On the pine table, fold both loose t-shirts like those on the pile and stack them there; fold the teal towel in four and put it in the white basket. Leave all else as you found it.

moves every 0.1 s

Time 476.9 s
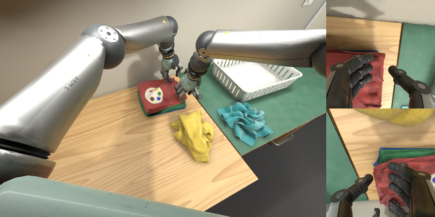C553 R528627373491597524407500464029t500476645i523523647m500523647r477523647e583532305 L515627407521597515590475535030t500524645i523477647m500477647r477477647e465542328 E510552

R514490505502500500500e506495497 L514491503
R510484503503500501500t500498500i500501500m500501500r500501500e508490495 L510483502t500501500i500499500m500499500r500499500
R505477500503500501500 L505475499
R498468498504500501500t500497500i500503500m500503500r500503500 L497467496t500503500i500497500m500497500r500497500
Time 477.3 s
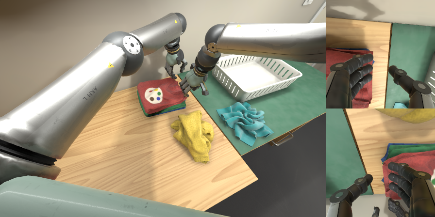C553 R533620375490596527407500464031t500475645i523523647m500523647r477524647e587527302 L520620409521597515590475535031t500525645i523477647m500477647r477476647e475543325 E510552

R490459495504500502500 L488460493
R489465494503500501500t500498500 L486465493
R493483496502500500500 L492483494
hold
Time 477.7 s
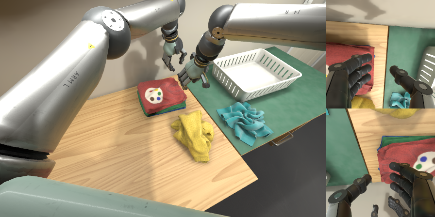C552 R530607374488594532407500464035t500473645i523526647m500526647r477526647e589521300 L517607408521596515590474534035t500527645i523474647m500474647r477474647e469533326 E510552

hold
hold
hold
hold
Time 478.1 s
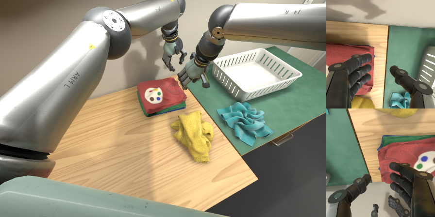C553 R530608374488594532407500464036t500472645i523526647m500526647r477526647e589521299 L517607408521597515590475535036t500527645i523474647m500474647r477474647e469533325 E510552

R498498498 L496499496
L496499496
L498499496
hold
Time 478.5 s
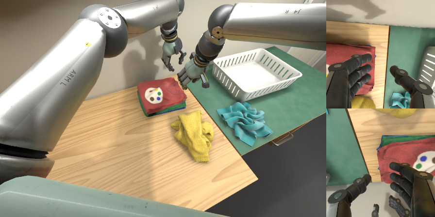C553 R530607374488594532407500464036t500472645i523526647m500526647r477526647e589521300 L516607407521597515590475535036t500527645i523474647m500474647r477474647e467532326 E510552

hold
hold
B498498503
R499499499 B493492510
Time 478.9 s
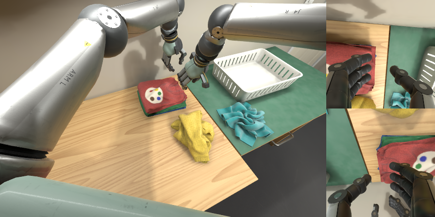C553 R530608374488594532407500464036t500472645i523526647m500526647r477526647e589521299 L517608407521597515590475535036t500527645i523474647m500474647r477474647e468532326 E510552

B486483520
B478475529
B472468538
B467461545
